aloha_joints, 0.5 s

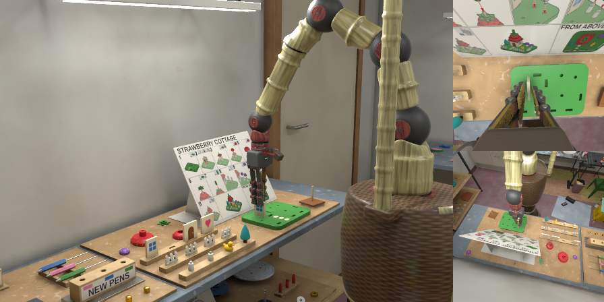R joints -16 15 36 101 0 28 4, 508 138 90, 0 0 -100, 21 -98 0, 17. Torso joints 260. Base. Camera -771 1320 645, 76 -61 -21, -63 -78 -1
[-0.280, 0.266, 0.629, 1.755, 0.001, 0.485, 0.070, 0.13, 0.260, 0.000, 0.000, 0.000]

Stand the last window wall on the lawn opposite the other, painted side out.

[-0.398, 0.220, 0.576, 1.747, -0.001, 0.590, 0.336, 0.17, 0.260, 0.000, 0.000, 0.000]
